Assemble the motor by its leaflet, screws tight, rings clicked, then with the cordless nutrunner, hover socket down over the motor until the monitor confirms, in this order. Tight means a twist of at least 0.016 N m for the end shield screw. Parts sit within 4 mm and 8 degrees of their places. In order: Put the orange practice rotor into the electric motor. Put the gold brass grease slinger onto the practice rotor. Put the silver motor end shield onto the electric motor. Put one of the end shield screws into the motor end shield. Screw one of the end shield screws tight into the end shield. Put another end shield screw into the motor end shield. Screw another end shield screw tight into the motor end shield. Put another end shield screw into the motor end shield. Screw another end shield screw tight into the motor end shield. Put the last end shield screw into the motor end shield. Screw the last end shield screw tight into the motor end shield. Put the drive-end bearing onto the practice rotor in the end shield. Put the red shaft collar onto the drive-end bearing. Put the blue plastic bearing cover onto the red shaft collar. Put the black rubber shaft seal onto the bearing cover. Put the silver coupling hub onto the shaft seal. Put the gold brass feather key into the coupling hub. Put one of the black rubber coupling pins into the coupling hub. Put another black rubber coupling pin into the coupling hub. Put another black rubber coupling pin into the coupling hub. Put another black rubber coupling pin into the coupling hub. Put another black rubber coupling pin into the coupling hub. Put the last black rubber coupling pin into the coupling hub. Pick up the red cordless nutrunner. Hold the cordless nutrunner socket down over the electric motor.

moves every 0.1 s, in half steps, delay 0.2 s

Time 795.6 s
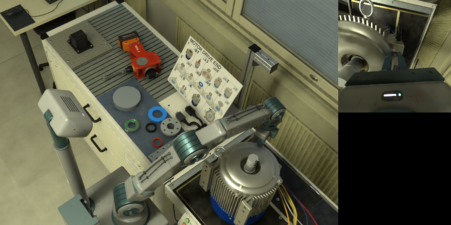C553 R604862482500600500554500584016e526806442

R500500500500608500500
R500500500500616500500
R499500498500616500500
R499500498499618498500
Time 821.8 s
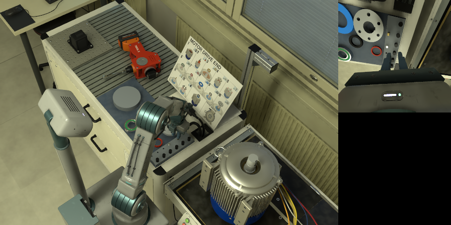C553 R517917524500600500582500443019e493797467

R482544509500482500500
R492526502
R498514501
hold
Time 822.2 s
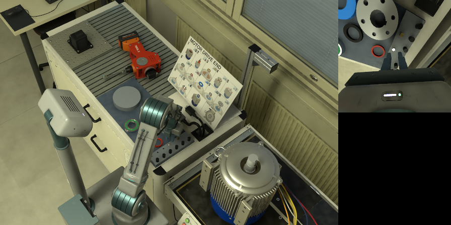C553 R511930527500600499592500461019e495803475

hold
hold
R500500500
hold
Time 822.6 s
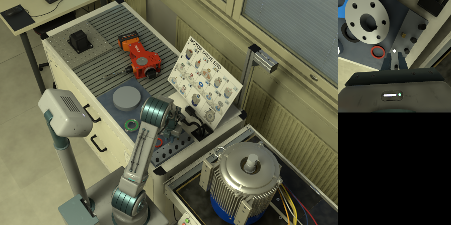C553 R511932527500600499593500462019e496804476

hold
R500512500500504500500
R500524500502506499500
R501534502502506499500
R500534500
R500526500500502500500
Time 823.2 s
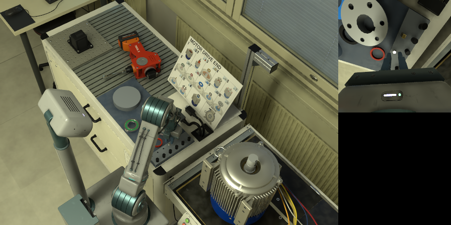C553 R511935527500600500591500460019e496805478

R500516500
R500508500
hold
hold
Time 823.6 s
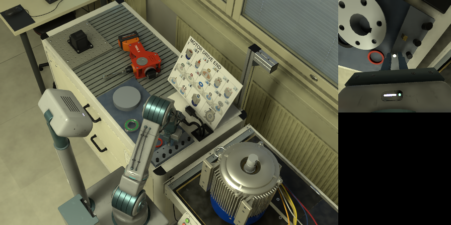C553 R511940527500600500591500458019e497808482

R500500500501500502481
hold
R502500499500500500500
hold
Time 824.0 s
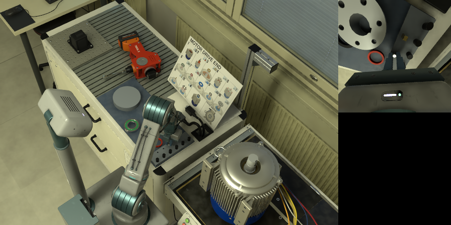C553 R511940527499600501591501458009e498808482

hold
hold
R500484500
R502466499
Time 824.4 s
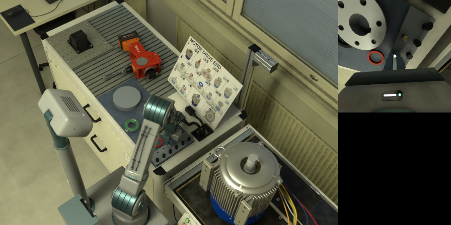C553 R511940527500600500591500458009e498808482

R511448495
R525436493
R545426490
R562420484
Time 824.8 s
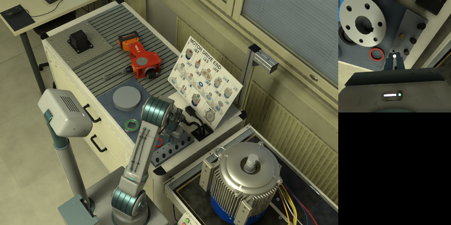C553 R512932527500600501591500458009e497805478

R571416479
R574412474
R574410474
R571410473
